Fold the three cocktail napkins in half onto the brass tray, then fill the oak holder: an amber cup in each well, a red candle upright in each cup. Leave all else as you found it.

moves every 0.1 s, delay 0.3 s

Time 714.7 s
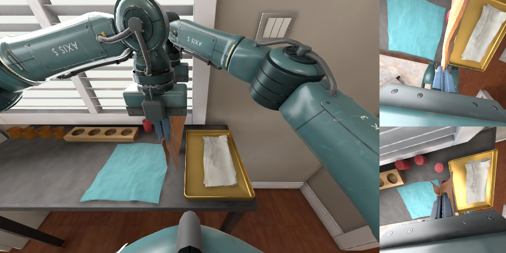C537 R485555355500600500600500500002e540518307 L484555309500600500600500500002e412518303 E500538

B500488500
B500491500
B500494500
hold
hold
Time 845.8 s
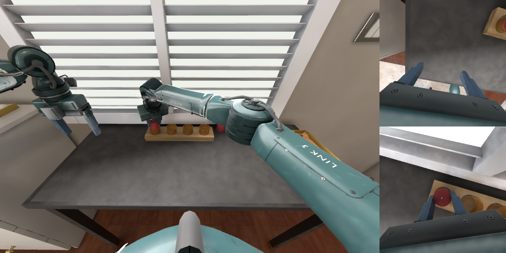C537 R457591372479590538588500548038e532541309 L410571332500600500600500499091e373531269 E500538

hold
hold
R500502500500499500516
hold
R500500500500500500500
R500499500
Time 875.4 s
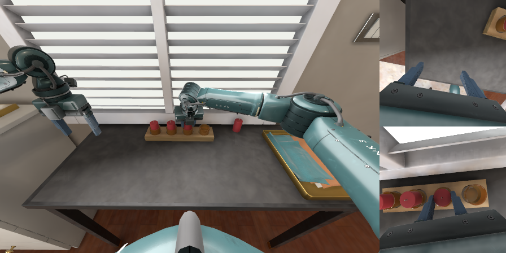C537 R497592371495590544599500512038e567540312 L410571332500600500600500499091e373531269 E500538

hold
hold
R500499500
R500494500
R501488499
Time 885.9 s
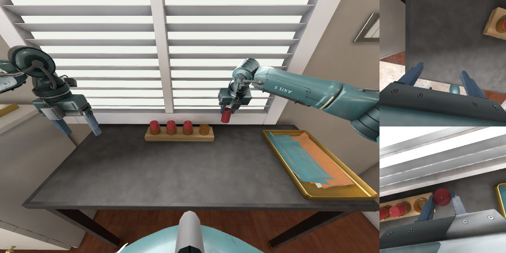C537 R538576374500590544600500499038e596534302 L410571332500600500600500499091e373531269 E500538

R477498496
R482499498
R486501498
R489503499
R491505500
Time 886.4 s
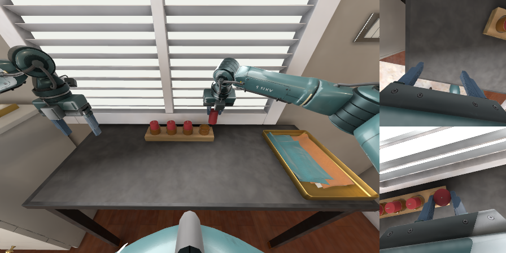C537 R525575371500590544600500499038e587533306 L410571332500600500600500499091e373531269 E500538

R491506500
R492507499
R493507499
R495506500
R496504500
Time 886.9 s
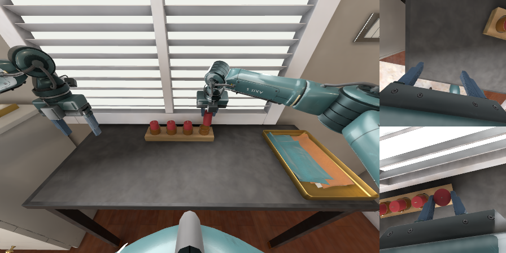C537 R519578371500590544600500499038e583534308 L410571332500600500600500499091e373531269 E500538

R498502500
hold
hold
R500502500
R500504500
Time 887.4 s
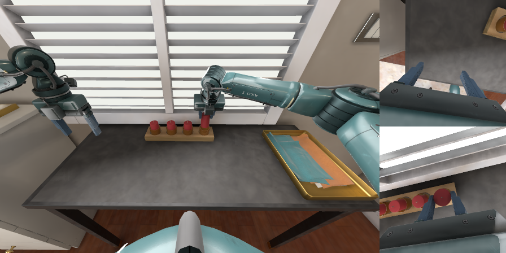C537 R518580371500590544600500499038e582535308 L410571332500600500600500499091e373531269 E500538

R501506500
R501507500
R500509500
R500510500
R500510500
R500509500
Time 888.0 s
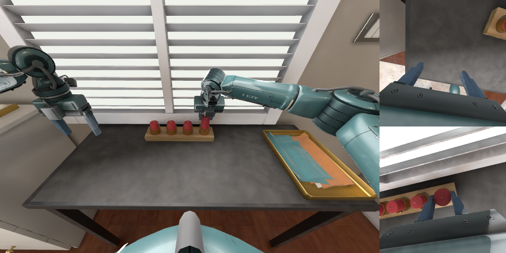C537 R518583371500590544600500499038e582536308 L410571332500600500600500499091e373531269 E500538

R500508500
R500508500
R500507500
R500507500
R500507500
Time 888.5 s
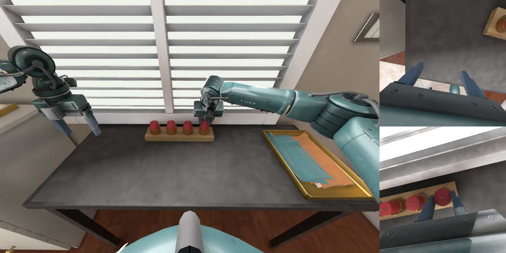C537 R518588371500590544600500499038e582539308 L410571332500600500600500499091e373531269 E500538

R500506500
R500504500
R500503500
hold
hold
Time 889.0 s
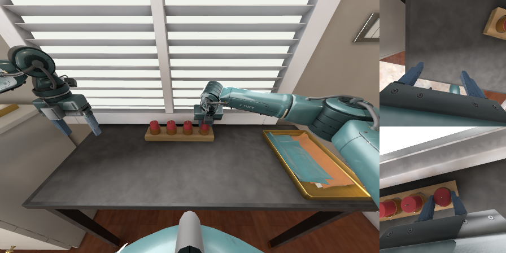C537 R518592371500590544600500499038e582540308 L410571332500600500600500499091e373531269 E500538

R500502500500500500518
hold
hold
hold
R500497499
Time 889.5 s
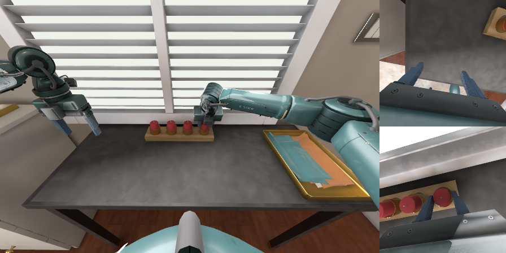C537 R518592371500590544600500499053e582541308 L410571332500600500600500499091e373531269 E500538

R501493499
R501486499500500500503 L500500500500500500503
R500480499
R500477499 L500500500500500500504
R500478498
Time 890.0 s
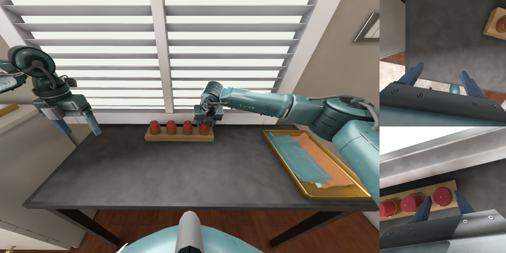C537 R518589371500590544600500499059e583539308 L410571332500600500600500499091e373531269 E500538

R502480496500500500507
R505482494499500500500
R509483491498500500505 L500500500500500500504
R514484487497501500500
R519484483496500500506
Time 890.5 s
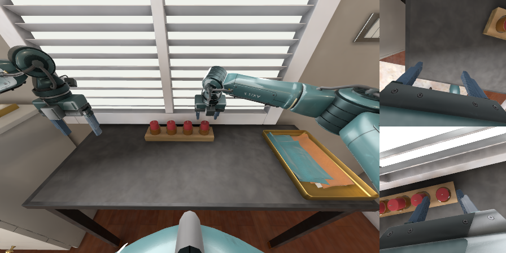C537 R519577368500590543600500499070e584534307 L410571332500600500600500499099e373531269 E500538

R523484479494500500500
R527485476493500500505 L500500500500500500503
R530485475493500500500
R532485473493500500506
R532486472492500500500
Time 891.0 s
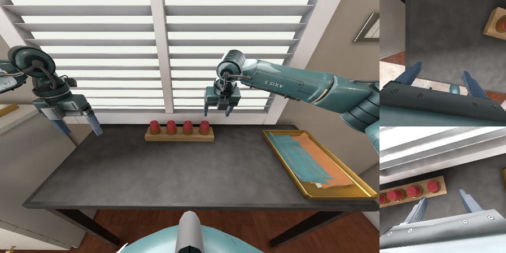C537 R531568358500594534600500499082e594530302 L410571332501600500600499499102e373531269 E500538

R532486472492500500505 L500500500500500501503
R532487473492500499500e524495479
R531488474493500499506e522495479
R529489475493500500500e520498480
R526491478493501500505e517499482 L500500500500500500504
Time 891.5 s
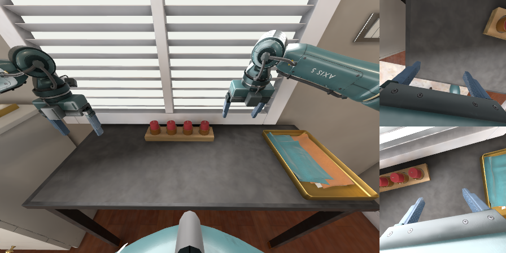C537 R549561343500598522600500499097e608527292 L410571332500600500600500499105e373531269 E500538

R523492481494501500500
R518494485495500500506
R514495489
R509497493498500500500
hold
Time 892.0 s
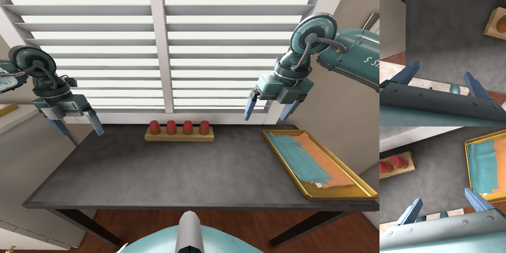C537 R560557333500599512600500499110e616527283 L410571332500600500600500499109e373531269 E500538

hold
hold
R500500500
hold
hold
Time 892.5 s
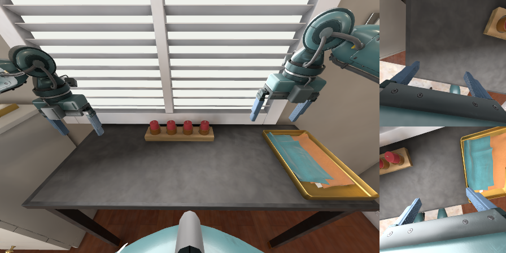C537 R562556331500599511600500499110e618527281 L410571332500600500600500499109e373531269 E500538

hold
hold
hold
hold
hold
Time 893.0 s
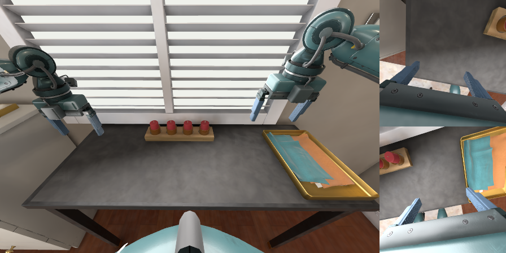C537 R562556331500599511600500499110e618527281 L410571332500600500600500499109e373531269 E500538

done
